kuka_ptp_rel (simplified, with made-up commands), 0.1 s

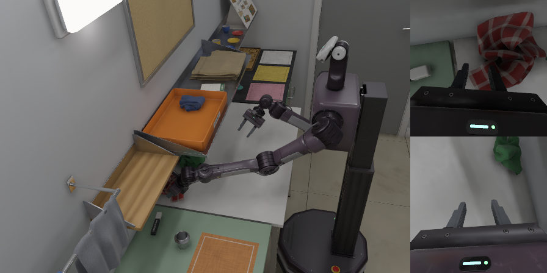R joints -4 -9 -15 128 15 -92 -82, 483 -94 146, 52 28 -81, 85 -28 45, 50. L joints 48 0 31 46 -2 -62 -41, 764 332 46, 57 -15 -81, -26 -97 0, 39. Torso joints 720. Base. Camera 146 1483 1324, 27 -76 -59, -96 -28 -8

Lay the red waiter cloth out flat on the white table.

L: PTP_REL {A1 0.43, A2 0.70, A3 0.36, A4 -2.31, A5 -0.36, A6 1.57, A7 -0.19}
